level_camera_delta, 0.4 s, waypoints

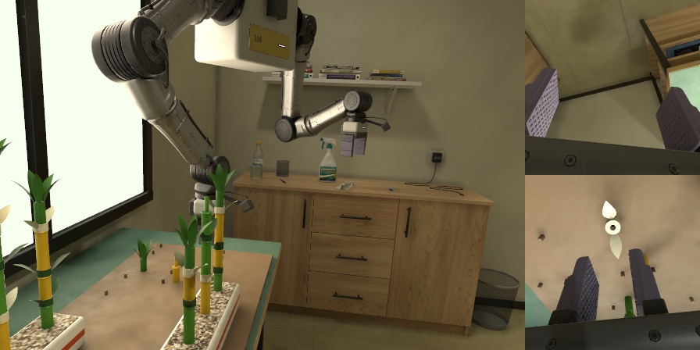R -120 321 858, 0 100 0, -15 0 -99, 32. L 322 132 1241, 0 100 0, -60 0 -80, 94. Base. Camera 441, 1 18 98, 100 -4 0

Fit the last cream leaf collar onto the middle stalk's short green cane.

R498574499500500500500 L500500500 B500500500
